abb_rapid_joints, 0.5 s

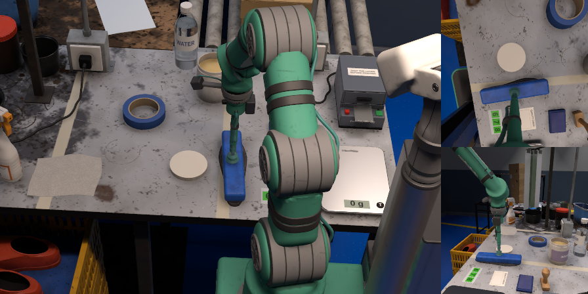R joints 77 8 35 97 -12 47 -93, 163 -456 838, 0 0 -100, 6 -100 0, 40. Torso joints 541. Camera 186 786 2133, 0 -70 -71, -100 -4 3
MoveAbsJ [77.3,7.7,34.6,97.1,-12.2,47.3,-93.5], vmax, fine, tool0;
g_MoveTo 40.0;
Set_torso [541.3];

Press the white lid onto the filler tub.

MoveAbsJ [72.7,7.1,33.1,96.1,-13.2,50.1,-89.2], vmax, fine, tool0;
